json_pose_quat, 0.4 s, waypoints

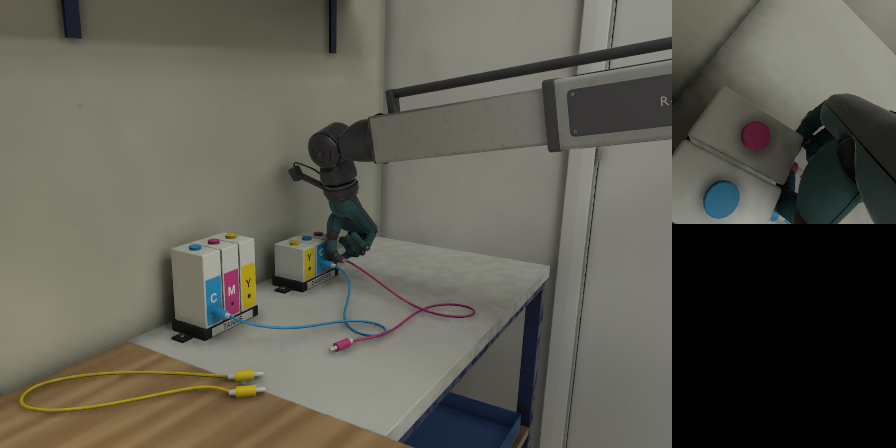R 745 217 30, -12 36 -93, 20 -90 -37, 0, tips 14 38 104, 19 59 104, 7 33 70, -8 29 64, -17 31 57. Base. Camera -106 859 378, 78 -58 -24, -60 -80 0
{"arm": {"position": [0.745, 0.217, 0.030], "rotation": [0.187, -0.975, -0.112, 0.040], "gripper": 0.000, "thumb": [0.014, 0.038, 0.104], "index": [0.019, 0.059, 0.104], "middle": [0.007, 0.033, 0.070], "ring": [-0.008, 0.029, 0.064], "little": [-0.017, 0.031, 0.057]}, "base": [0.000, 0.000, 0.000]}

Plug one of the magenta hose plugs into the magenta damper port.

{"arm": {"position": [0.737, 0.215, 0.054], "rotation": [0.182, -0.973, -0.138, 0.042], "thumb": [0.017, 0.035, 0.104], "index": [0.019, 0.060, 0.103], "middle": [0.007, 0.033, 0.069]}}
